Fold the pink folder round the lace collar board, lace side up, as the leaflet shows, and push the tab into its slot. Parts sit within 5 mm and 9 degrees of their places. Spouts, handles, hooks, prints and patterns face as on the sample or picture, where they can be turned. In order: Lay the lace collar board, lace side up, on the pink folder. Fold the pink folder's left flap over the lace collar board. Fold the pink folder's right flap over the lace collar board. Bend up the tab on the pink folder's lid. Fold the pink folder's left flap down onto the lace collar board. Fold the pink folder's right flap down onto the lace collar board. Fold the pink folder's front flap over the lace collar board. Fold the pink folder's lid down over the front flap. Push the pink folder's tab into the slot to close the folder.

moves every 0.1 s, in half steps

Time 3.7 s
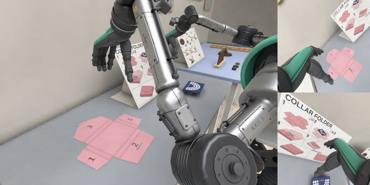C528 R542561472501600501436500577096t515488623i521606624m504606625r487607622l472604602e638537471 L488547362501600500564499423096t515512623i521394624m504394625r487393622l472396602e531558293

hold
Rt500499499i500502499
Rt500492497i500509496m500505498r500503499
Rt498485492i500516491m500513492r500510495l499505497
Rt499480487i500522485m500519487r500513491l499511492
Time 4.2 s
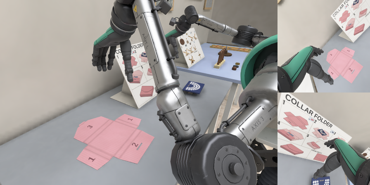C528 R542561472501600501436500577096t515481620i521611622m504611623r487610620l472605602e638537471 L488547362501600500564499423096t515512623i521394624m504394625r487393622l472396602e531558293

Rt500483486i500515488m500518486r500520485l498518484
Rt500491491i500511489l499513487
Rt501496495i500505494m500506495r500510492
Rl499504495
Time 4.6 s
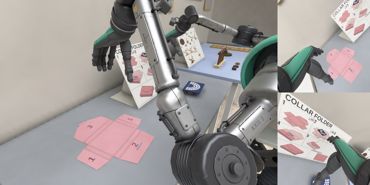C528 R542561472501600501436500577096t514465607i521629608m504629609r487630606l471620589e638537471 L488547362501600500564499423096t515512623i521394624m504394625r487393622l472396602e531558293

Ri500501499l499504496
Lm500502500
Rl499503496 Li498500500m500519499r500511501l500502501
Li496500500m500544485r500542494l502524507
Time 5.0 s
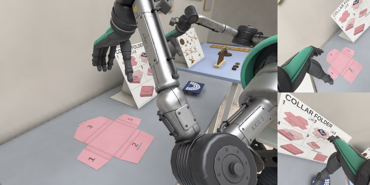C528 R542561472501600501436500577096t515464606i521630607m504630608r487631605l469624584e638537471 L488547362501600500564499423096t515512623i521394624m504399625r487395622l472396603e531558293

Li495500500m501555462r502564467l506554496
Lm502542456r503551448l507561468
Li498500500m502518468r502524456l504538454
Lm501504487r501504479l502512463
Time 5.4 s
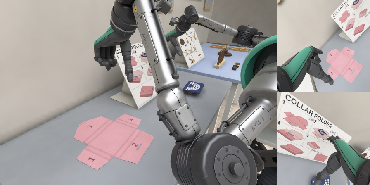C528 R542561472501600501436500577096t515464606i521630607m504630608r487631605l469625583e638537471 L488547362501600500564499423071t515512623i516396624m506456582r490460575l478462577e531558293

Lm500501494l500500483
Lm500500496r500499495l501500494
R499500498
R497504492494500502500 Lr500500498
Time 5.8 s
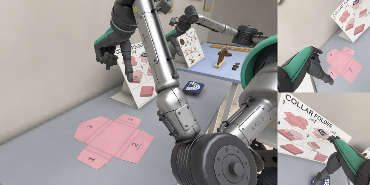C528 R542561471501600501436500577096t515464606i521630607m504630608r487631605l469625583e638537471 L488547362501600500564499423072t515512623i516395624m506456575r490460567l479461560e531558293

R493510483486500508500 Lr500500499
R489518474476498512500e508516504
R485522461468498513500e508520504
R481522448455500516500e509526503
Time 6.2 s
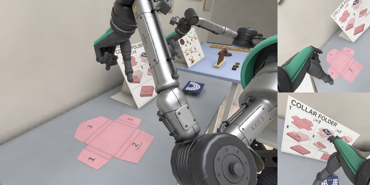C528 R539564465494599484435508576096t515464606i521630607m504630608r487631605l469625583e639540472 L488547362501600500564499423072t515512623i516395624m506456575r490460566l479461559e531558293

R480520436446502521500e512534504
R478512427436506523500e517540503
R479502424424510524500e519548503
R481486423412514525500e523552501
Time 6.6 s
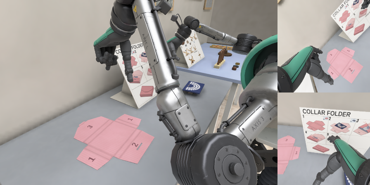C528 R534566448478579442435532569096t515464606i521630607m504630608r487631605l469625583e642548472 L488547362501600500564499423072t515512623i516395624m506456575r490460566l479461559e531558293

R485470430402518524500e527556501
R488448445393522521500e532558497
R492434467383526518500e535562495
R496422498373532513500e540564491
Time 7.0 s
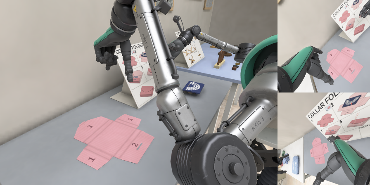C528 R530554435457513411436566540096t515464606i521630607m504630608r487631605l469625583e648560472 L488547362501600500564499423072t515512623i516394624m506456575r490460566l479461559e531558293

R502420535365534509500e545566488
R511424575358534506500e547564484
R519440611353534503500e550562480
R526458635352532501500e548556478
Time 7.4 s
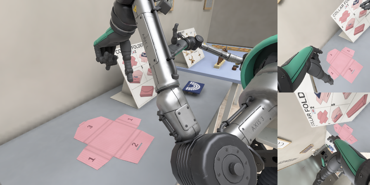C528 R531535450439435455437574479096t515464606i521630607m504630608r487631605l469625583e657573469 L488547362501600500564499423072t515512623i516394624m506456575r490460566l479461559e531558293

R530470640356530503500e541546481
R530474630365526506500e529530485
R524474605378522507500
R519476577391520505500
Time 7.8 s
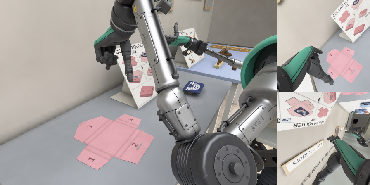C528 R536528481440431540427528438096t515464606i521630607m504630608r487631605l469625583e664579467 L488547363501600500564499423072t515512623i516394624m506456575r490460566l479461559e531558293

R513492550400516499500e494496502
R509512530405512493500e490496502
R512538514406508485500e495496503
R522566507404508482500e507498503
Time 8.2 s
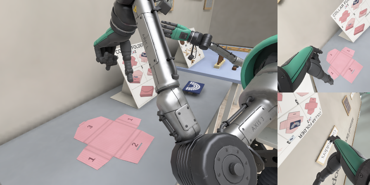C528 R539533490444480580421486441096t515464606i521630607m504630608r487631605l469625583e663578467 L488547362501600500564499423072t515512623i516394624m506456575r490460566l479461559e531558293

R541600506397510479500e523506498
R567630509390516479500e543518492
R590642510390524479500e559526486
R602638507397532482500e566524483
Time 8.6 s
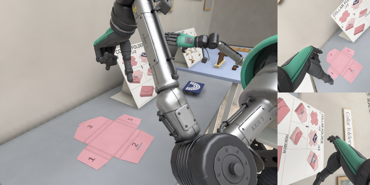C528 R553561492455552573412463472096t515464606i521630607m504630608r487631605l469625583e671581466 L488547362501600500564499423072t515512623i516394624m506456575r490460566l479461559e531558293

R603622497408536484500e565518481
R598604487421538484500e561514482
R591586480433536484500e553508485
R583572476441534482500e546506485
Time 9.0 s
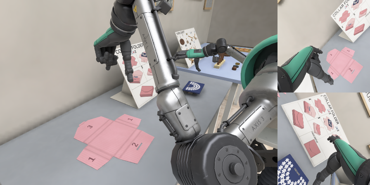C528 R575586488478590537406470518096t515464606i521630607m504630608r487631605l469625583e685585462 L488547362501600500564499423072t515512623i516394624m506456575r490460566l479461559e531558293

R573558476450530484500e540502487
R563544478461526486500e534500489
R552534481469522487500e526500492
R540524484478518489500e518498495
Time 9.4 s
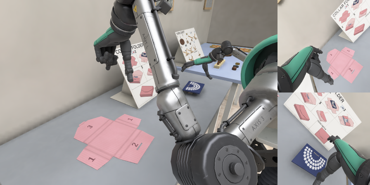C528 R589597482492599509411489543096t515464606i521630607m504630608r487631605l469625583e693585459 L488547362501600500564499423072t515512623i516394624m506456575r490460566l479461559e531558293

R526516489485512493500
R514506495492506496500
R506502498
hold
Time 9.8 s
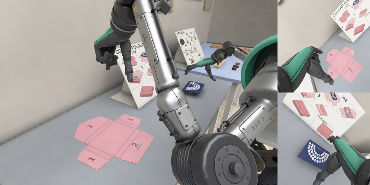C528 R593599480496600502413496549096t515464606i521630607m504630608r487631605l469625583e694585458 L488547362501600500564499423072t515512623i516394624m506456575r490460566l479461559e531558293

hold
R494502502i500499501m500499501r500499501l500499501
R475520510t500505506i500494506m500494506r500494505l502495506
R460540516t500511510i500488510m500488510r500488510l503491510
R468550513t500511509i500487510m500487510r500488510l502492509
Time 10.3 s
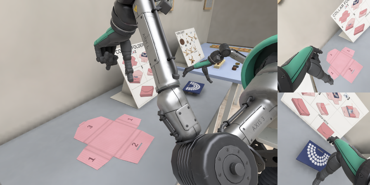C528 R589604482497600502413496549096t515469612i521625612m504625614r487625610l471621588e690586458 L488547362501600500564499423072t515512623i516394624m506456575r490460566l479461559e531558293

R486550505t500510506i500485510m500486509r500488509l501492508
R500540500t500506503i500486508m500487507r500487508l500490508 L502498499
R503528500t500504502i500487507m500487505r500486506l500489509
R502514499t500504502i500487504m500488503r500486503l501490507
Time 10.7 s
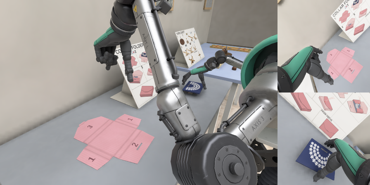C528 R587612482497600502413496549096t515479618i521607623m504608624r487609621l471608599e691589456 L488547362501600500564499423072t515512623i516394624m506456575r490460566l479461559e531558293

R500506500t500505503i500489502m500489501r500488501l501491506
Rt500508504m500489500r500489500l501492505
Rt500508504i500496500m500495500r500495500l500493503
Rt500501500i500499500m500500501r500501500l500497502
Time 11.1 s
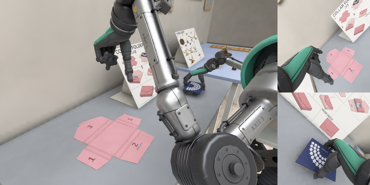C528 R587613482496600502413496549096t515483621i521596625m504596625r487596622l473597606e691589456 L488547362501600500564499423072t515512623i516394624m506456575r490460566l479461559e531558293

Rt500506501i500498500m500500501r500499500l500496502
Rt500508502i500497501m500498500r500499500
Ri500496501
Rt499506502i500495501m500496500r500498500
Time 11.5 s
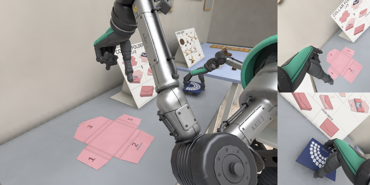C528 R587613482496600502413496549096t516486622i521597625m504597625r487597621l473593608e691589456 L488547362501600500564499423072t515512623i516394624m506456575r490460566l479461559e531558293

Rt498505501
L501500502t500497501i500502501
R500494500 L502510510501504502500t500492501i500508501
R499488498 L505524521502508503500t500489501i500511501
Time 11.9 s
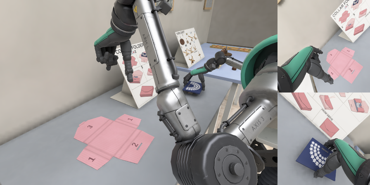C528 R587613482497600502413496549096t516486622i521597625m504597625r487597621l473593608e691589456 L488548363500600500563500422067t515509624i516398625m506456575r490460566l479461559e531559293

R489480491 L508542536505514504500t500488500i500512500
R478474479498502501500 L511560551506522505500t500490498i500513492
R459478463498506501500 L512570560507526507500t500490491i499508493
R443488450500510500500 L513576564509526509500t500494493i500505492
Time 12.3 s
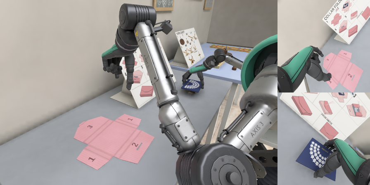C528 R582608478496600502414496551096t516486622i521597625m504597625r487597621l473593608e685590456 L490559373497600504551505414043t515494622i515415619m506456575r490460566l479461559e534566294

R432496440500510500500 L513578567509526509500t500497494i500502495
R428502435500510500500 L513578567510528508500t500498498i500501500
R427504434500512500500t497504501 L514578566511528509500t500495498i500504500m500500498r500500499l500499499
R426506432500512500500 L514578566510526510500t499498497i500500499m500500499l500499500
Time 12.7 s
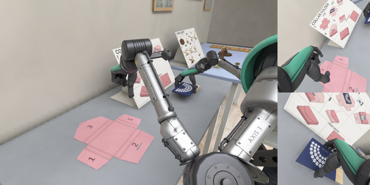C528 R567608464496600502418496558096t515486622i521597625m504597625r487597621l473593608e668594453 L493576388492599511532513406038t515489616i515417617m506456574r490460566l479461559e537572295

R426506432500510500500 L514578566509526509500
R427506434500510500500e417500475 L511576565510528508500m500500501l500500501
R429504437500510500500e424484489 L512574562510526508500
R437502444500510500500e431480492 L511566558509524509500t500501500
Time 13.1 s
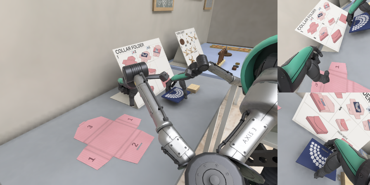C528 R551610450497600502423496564096t514485622i521597625m504597625r487597621l473593608e650594448 L496593402490598519512520403037t515489613i515417615m506456574r490460566l479461559e537577298

R454500459500508500500t500504501r500497501e449486487 L508548543507518507500
R471502472 L505532528505510504500
R486500488498502501500 L503514515
R497500495 L501504504501502502500
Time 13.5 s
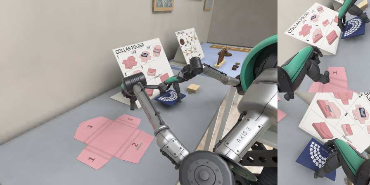C528 R544610443497600502426497567096t515485622i521597625m504597625r487597622l473593608e642592446 L497601409489597523503524403038t515489614i515417615m506456574r490460566l479461560e537579302

Rm500497500r500499500
hold
hold
B500502502
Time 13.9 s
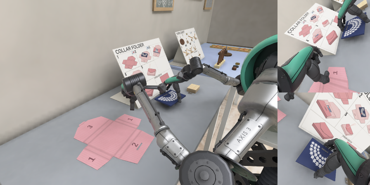C528 R544610443497600502426497567096t515485622i521597625m504597625r487597622l473593608e642592446 L497601409488596524502524403038t515489614i515417615m506456574r490460566l479461560e537579302

B500510506
B501520513
B501531520
R494500494502500499500 B501540526
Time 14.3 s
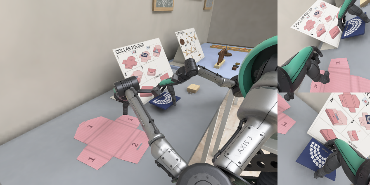C528 R533610433497600501423497564096t515485622i521597625m504597625r487597622l473593608e633592441 L487600397487597523507524403038t515489614i515417615m506456574r490460566l479461560e533579293

B500547530
B500552533
B500554535
B500555536
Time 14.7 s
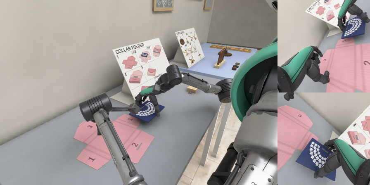C528 R509610408497600502417496555096t515485622i521597625m504597625r487597622l473593608e609592426 L467601366485596522517524404038t515489614i515417615m506456574r490460566l479461560e524579269

B500553535
B501549532
B501542528
B501534523
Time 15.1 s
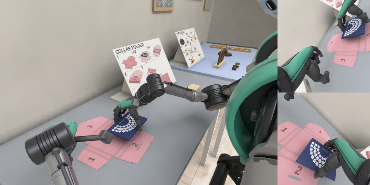C528 R489610382497600502412497548096t515485622i521597625m504597625r487597622l473593608e587592410 L452601337483596520525524406038t515489614i515417615m506456574r490460566l479461560e517579245

B500525516
B500515509
hold
hold
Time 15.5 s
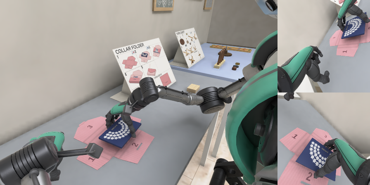C528 R485610375497600502411496546096t515485622i521597625m504597625r487597622l473593608e579592403 L448601330483596520528524407038t515489614i515417615m506456574r490460566l479461560e515579237

L504498505
hold
hold
R482506502
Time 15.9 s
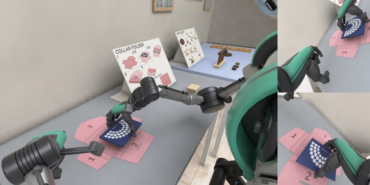C528 R485610376497600501411496546096t515485622i521597625m504597625r487597622l473593608e580592404 L449601330483596520527524407038t515489614i515417615m506456574r490460566l479461560e515579237

R467516510
R462526512501500502500
R464530511
R477524506
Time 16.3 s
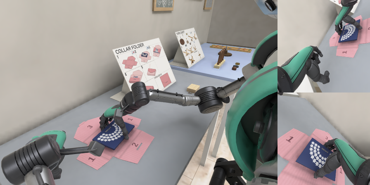C528 R477616379497600502411496546096t515485622i521597625m504597625r487597622l473593608e577591402 L449601330483596520527524407038t515489614i515417615m506456574r490460566l479461560e515579237

R492516501
R499510498
R500506500
hold
hold
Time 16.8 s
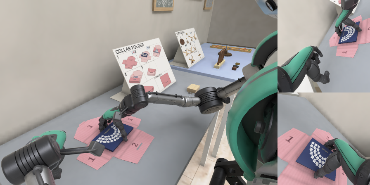C528 R477618378496600502411495546096t515485622i521597625m504597625r487597622l473593608e577591401 L449601330482596520527524407038t515489614i515417615m506456574r490460566l479461560e515579237

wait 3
R499500498
R499498496
R499498496
hold
